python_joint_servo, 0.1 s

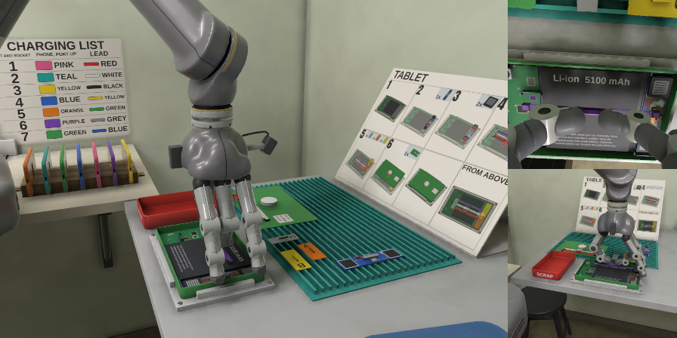R joints -13 33 -62 118 21 61 13, 419 -286 846, 0 0 -100, -17 -99 0, 11, tips 0 -19 159, 30 98 175, 0 16 161, -30 98 175. Torso joints 638. Camera 146 -830 1152, 51 81 -31, 85 -53 0
arm.servo_j([-0.226, 0.567, -1.090, 2.061, 0.363, 1.060, 0.229])
arm.gripper.move(0.011)
arm.move_thumb(0.000, -0.019, 0.159)
arm.move_index(0.030, 0.098, 0.175)
arm.move_middle(0.000, 0.016, 0.161)
arm.move_ring(-0.030, 0.098, 0.175)
torso.move(0.638)

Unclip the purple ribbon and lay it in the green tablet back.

arm.servo_j([-0.229, 0.564, -1.093, 2.058, 0.356, 1.067, 0.230])
arm.gripper.move(0.000)
arm.move_thumb(0.000, -0.001, 0.147)
arm.move_index(0.030, 0.097, 0.176)
arm.move_middle(0.000, -0.012, 0.141)
arm.move_ring(-0.030, 0.097, 0.176)
